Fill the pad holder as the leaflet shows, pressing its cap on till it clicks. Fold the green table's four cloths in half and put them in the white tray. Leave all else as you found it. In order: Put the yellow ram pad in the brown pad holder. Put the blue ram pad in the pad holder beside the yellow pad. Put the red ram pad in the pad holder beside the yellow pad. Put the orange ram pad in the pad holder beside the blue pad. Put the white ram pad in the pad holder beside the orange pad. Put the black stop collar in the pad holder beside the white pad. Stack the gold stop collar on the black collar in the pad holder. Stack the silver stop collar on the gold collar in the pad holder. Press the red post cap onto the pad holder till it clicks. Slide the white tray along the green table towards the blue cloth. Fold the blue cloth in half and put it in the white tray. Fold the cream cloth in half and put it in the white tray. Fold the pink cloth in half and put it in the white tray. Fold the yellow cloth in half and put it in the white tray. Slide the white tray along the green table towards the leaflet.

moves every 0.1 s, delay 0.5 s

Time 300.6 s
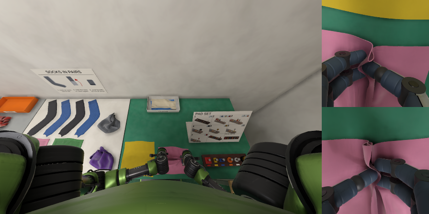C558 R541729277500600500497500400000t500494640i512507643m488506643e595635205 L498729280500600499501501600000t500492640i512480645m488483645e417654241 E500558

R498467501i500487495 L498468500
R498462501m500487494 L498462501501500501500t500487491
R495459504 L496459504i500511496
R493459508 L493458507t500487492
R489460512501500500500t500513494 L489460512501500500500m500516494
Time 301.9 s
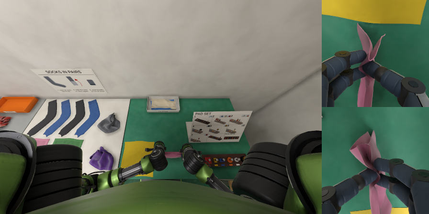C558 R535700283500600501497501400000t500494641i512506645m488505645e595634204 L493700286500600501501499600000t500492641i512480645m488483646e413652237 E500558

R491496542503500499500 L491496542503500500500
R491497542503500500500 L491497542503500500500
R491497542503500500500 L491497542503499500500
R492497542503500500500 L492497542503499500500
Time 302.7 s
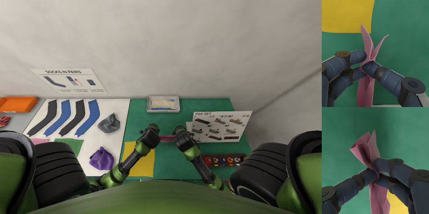C558 R526690309500600507496507400000t500494641i512506645m488505645e572649217 L484690313500600507500493600000t500492641i512480645m488483646e425654231 E500558

R499498542503500500500 L499498542
R500498543503500500500 L500498542504499500500
R500498542504500500500 L500498542
R500498542 L500498542503500500500
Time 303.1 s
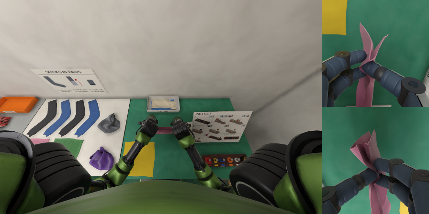C558 R523689325500600510496510401000t500494641i512506645m488505645e562654228 L481689328500600510499490600000t500492641i512480645m488483646e433656236 E500558

R500498542504500500500 L500498542503500500500
R500498542 L500498542504500500500
R500498542503500500500 L500498542
R500498542503500500500 L500498542503500500500
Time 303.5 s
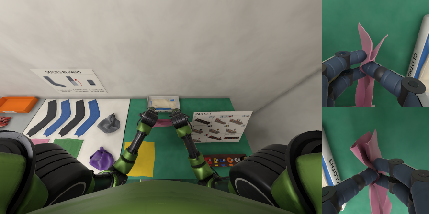C558 R523689340500599513496513401000t500494641i512506645m488505645e555656239 L481689344500599513499487599000t500492641i512480645m488483646e440657246 E500558

R500498542504500500500m500486493 L500498542503499500500
R501498542 L500498542504499500500
R500498542503500500500 L500498541504500500500
R500498542503500500500 L500498542504500500500
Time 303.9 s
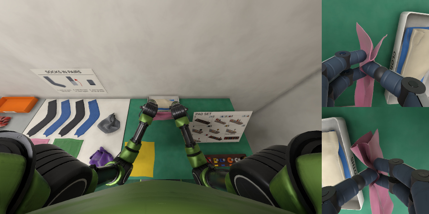C558 R523688356500599516496516401000t500494641i512506645m488505645e550657250 L481688359500599516498484599000t500492641i512480645m488483646e446656257 E500558

R500498542504500500500 L500498542
R500498542504500500500 L500498542503499500500
R500499542 L500498542503499500500
R500500542504500500500 L500499542504500500500
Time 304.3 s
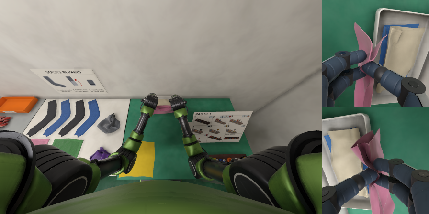C558 R523688372500598520496520402000t500494641i512506645m488505645e547655262 L481688375500598520498480598000t500492641i512480645m488483646e450654268 E500558

R500501542505500500500 L500500542505500500500
R500503541506500500500 L500503541505500500500
R500505540506500500500 L500505540506500500500
R500509536505500500500 L500510536505500500500
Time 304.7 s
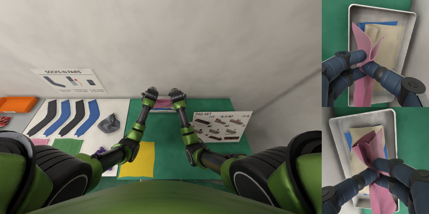C558 R523688387500597523496523403000t500494641i512506645m488505645e544652275 L481688391500597523497477597000t500492641i512480645m488483646e453650280 E500558

R500515530 L500515530504500500500
R500518520502500500500 L500518520
R500517510 L500516510
R500515503 L499514503m500517494
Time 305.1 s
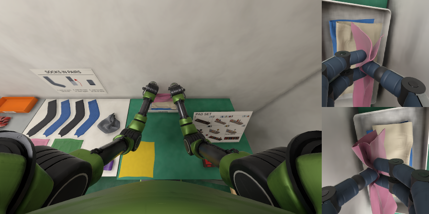C558 R523688403500596528496527404000t500494641i512506645m488505645e542647286 L481688406500596527497473596000t500492641i512480645m488483646e456644292 E500558

R500516501501500500500 L499517503
R500516500 L499518502
R500515498 L500517500
R500513494 L500515496
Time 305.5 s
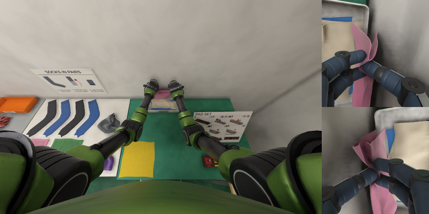C558 R523694415500595531496531405000t500494641i512506645m488505645e541642296 L481693418499595531497469595000t500492641i512480645m488483646e457638301 E500558

R500511489499500500500 L500512491497500500500
R500509484498500500500 L499509485
R500507480497500500500 L500507480497500500500
R500508479497500500500 L500508478496500500500
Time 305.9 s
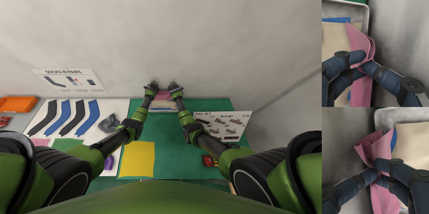C558 R523699417500595532496532405000t500494641i512506645m488505645e540641298 L481698420499594533497467594000t500492641i512480645m488483646e458637303 E500558

R500510479496500500500 L500510479495500500500
R500513480495500500500 L499513480494500500500
R500515482494500500500 L499515481494500500500
R500517483494500500500 L500517483494500500500
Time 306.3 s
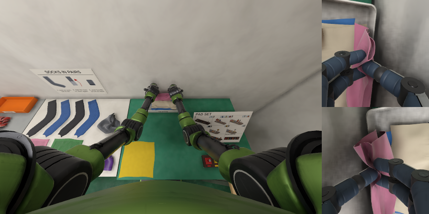C558 R523704413500595531496531405000t500494641i512506645m488505645e541642294 L481704416500595531497469595000t500492641i512480645m488483646e457638300 E500558

R500517484494500500500 L500517483495500500500
R500517484495500500500 L500517484495500500500
R500516485496500500500 L500517485496500499500
R500516486497500500500 L500515487497500500500
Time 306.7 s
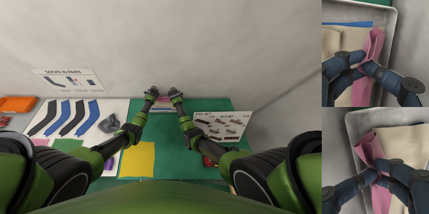C558 R523708406500596527496527404000t500494641i512506645m488505645e541645291 L481708409499596526497474596000t500492641i512480645m488483646e457641297 E500558

R500515489497500500500 L500514489497500500500
R500513491497500500500 L500513491497500500500
R500510493497500500500 L499511493497500500500
R500507495 L499507494
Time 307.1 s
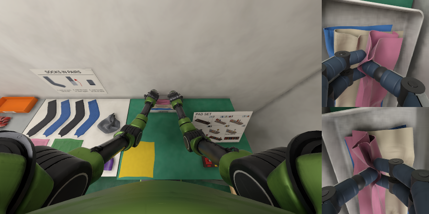C558 R523713400500598520496520402000t500494641i512506645m488505645e541646288 L481713404499598520497480598000t500492641i512480645m488483646e456642294 E500558

hold
L500500498
R500499498
hold
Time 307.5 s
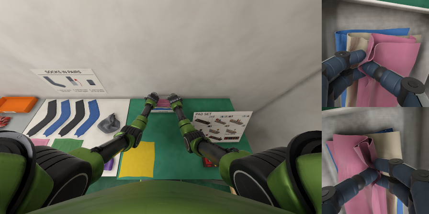C558 R523720396500599515496515401000t500494641i512506645m488505645e542647288 L481720399500599516497484599000t500492641i512480645m488483646e456643294 E500558

hold
hold
hold
R500499498 L500499498
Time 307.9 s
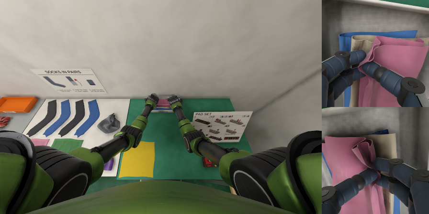C558 R523722395500599514496514401000t500494641i512506645m488505645e542646288 L481722398500599514497486599000t500492641i512480645m488483646e456642294 E500558

hold
hold
hold
hold
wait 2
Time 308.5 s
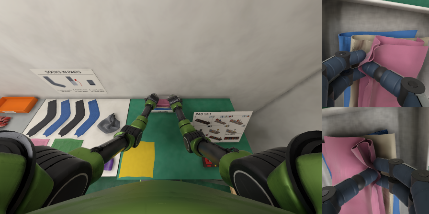C558 R523722394500599514496514401000t500494641i512506645m488505645e542647288 L481722398500599514497486599000t500492641i512480645m488483646e456642294 E500558

R500498498499500500500 L500497496499500499500
R500497497498500500500 L500496493498500499500
R500496496497500500500 L500497491497500499500
R501497495497500500500 L500498490497500500500
R501498495497500500500 L500498490497500500500
R500499496 L500499491
R500499497498501500500 L500499494498500500500
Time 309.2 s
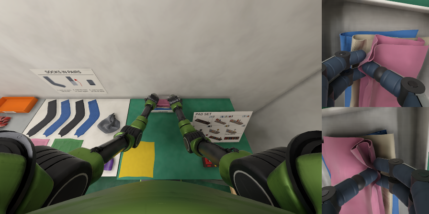C558 R523722394500599513496513401000t500494641i512506645m488505645e542647287 L481722398500599514497486599000t500492641i512480645m488483646e456643294 E500558

hold
hold
R500499499
hold
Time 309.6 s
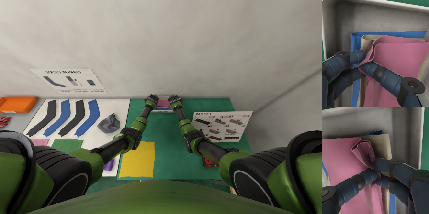C558 R523721393500600509496509401000t500494641i512506645m488505645e542647288 L481721394500600510497490599000t500492641i512480645m488483646e456644292 E500558

hold
hold
Rt500507497i500493496m500492496 Lt500497496i500510497m500513495
Rt500497502i500503500m500503500 Lt500513502i500506500m500506499
Rt500489504i500510502m500511502 Lt500523505i500503502m500500501
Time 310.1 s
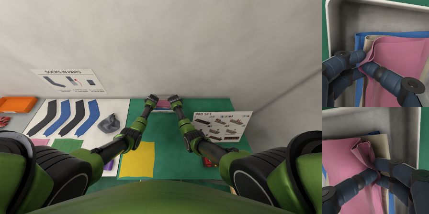C558 R523721392500600508495508400000t500494641i512506645m488505645e542646288 L481721393500600508497492600000t500492641i512480645m488483646e456644291 E500558

Rt500487504i500510502m500512502 Lt500524505i500501502m500497501
Lt500517503
Rt500496501m500504500 Lt500507500
Rm500501500 Lt500501500
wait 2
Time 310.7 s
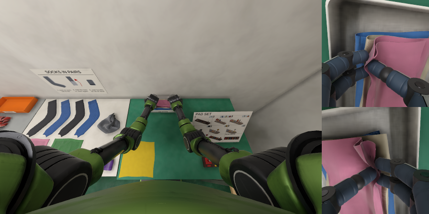C558 R523721392500600508495508400001t500491643i512510645m488508645e542646288 L481721393500600508497492600001t500504643i512484646m488487646e456644291 E500558

R500498497501499501500 L499498495501500500500
R500497494 L499497492
R500495492500499500500 L499496490500501500500
R500494491498500500500 L500494490498501500500
R500492491 L500492491
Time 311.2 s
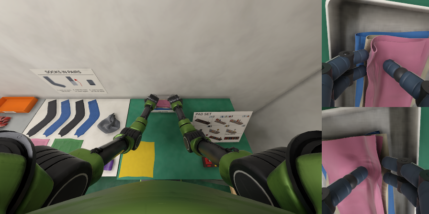C558 R523721392500600508495508400018t500481646i512517647m488517647e542646288 L481721393500600508497492600019t500519645i512483647m488483647e456644291 E500558

R500491491497500500500 L500491491497500500500
R500490491 L499490490
R499488490 L499488490
R500488489 L499488489
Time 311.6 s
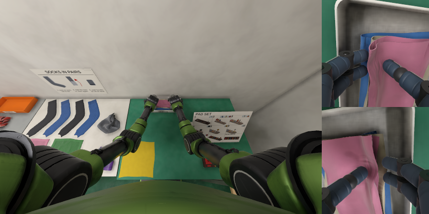C558 R523720391500600508496508400018t500481646i512517647m488517647e542647286 L481720391500600508498492600018t500518645i512483647m488483647e455646289 E500558

R500487488 L500487488
R500485488 L500485488
R500482489 L500482489
R500481490 L500481490
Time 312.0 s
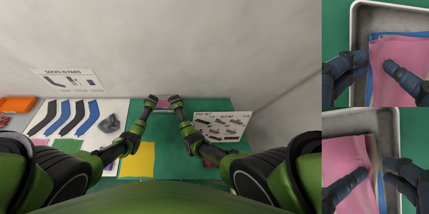C558 R523717388500600505496505400018t500481646i512517647m488517647e542648284 L481717388500600506498494600018t500518645i512483647m488483647e454647286 E500558

R500481492 L500481492
R500487494 L500487495
hold
hold
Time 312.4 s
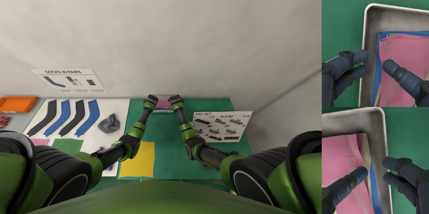C558 R523712384500600505496505400018t500481646i512517647m488517647e543650280 L481712384500600506498494600018t500518645i512483647m488483647e453649282 E500558

hold
hold
R500500503501500500500t500501500i500499500 L502500502i500501500
R502501507 L505501506501500500500
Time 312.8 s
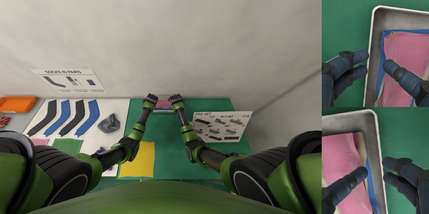C558 R523707382500600505496505400018t500481646i512517647m488517647e544651277 L481707382500600506498494600018t500518645i512483647m488483647e452650279 E500558

R504503514502500500500t500504499i500496499m500497499 L510503513502500500500t500496499i500504499m500503499
R505505520503500500500t500502500i500498500m500498500 L514505519503499500500t500498500i500501500m500502500
R506507525504501500500t500503499i500497499m500497499 L518506526504499500500t500496499i500504499m500503499
R507508529504501500500t500500501i500501500m500499500 L520508528504500501500t500500501i500499500m500501500
